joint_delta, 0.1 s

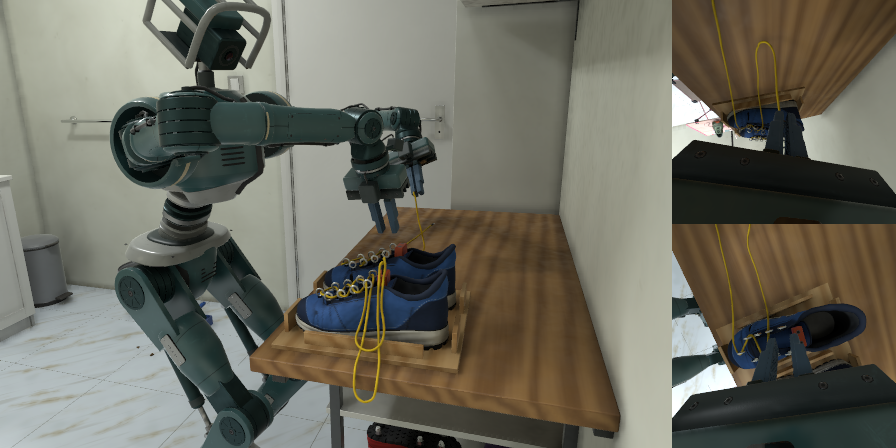R joints 103 38 -102 98 -77 65 -29, 500 -95 162, 13 31 -94, 99 -7 11, 18. L joints 84 63 -81 111 99 -54 -53, 489 166 179, 32 -58 -75, 92 -1 40, 4. Torso joints 311. Base. Camera 802 -1015 435, -39 88 -27, 92 40 -3

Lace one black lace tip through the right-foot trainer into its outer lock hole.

R519478481532457502572500 L481435493516415559579496 B500500500
